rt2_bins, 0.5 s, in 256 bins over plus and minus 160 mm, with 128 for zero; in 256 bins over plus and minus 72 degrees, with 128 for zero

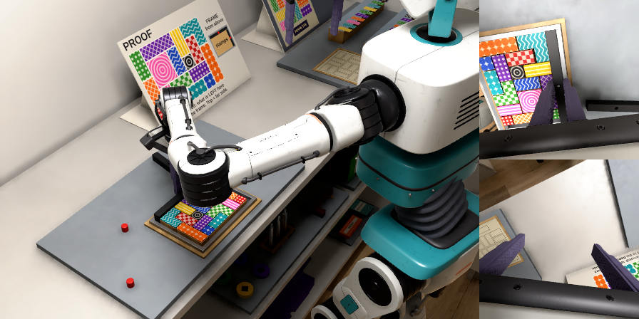R 498 -82 263, 1 1 -100, 26 97 1, 128. L 376 435 59, 0 0 -100, 96 29 0, 17. Base. Camera -518 945 992, 61 -47 -63, -61 -79 0

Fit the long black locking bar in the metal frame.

0 128 128 128 128 128 128 0 128 128 127 128 128 128 191 128 128 128
